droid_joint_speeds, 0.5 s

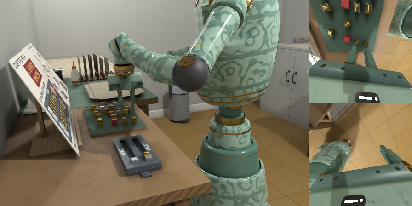R joints -28 53 6 113 74 -89 41, 250 -443 745, 0 1 -100, -1 -100 -1, 110. L joints 41 47 -44 117 106 -132 19, 408 254 888, 0 1 -100, -98 -18 0, 26. Torso joints 338. Base. Camera 270 1151 1181, 5 -95 -29, -100 -3 -5

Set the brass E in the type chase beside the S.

[0.00, 0.00, 0.00, 0.00, 0.00, 0.00, 0.00, 0.00, 0.39, -0.84, -0.40, -0.55, -0.10, -0.21, 0.24, 0.77, 0.000, 0.000, 0.000, 0.000]
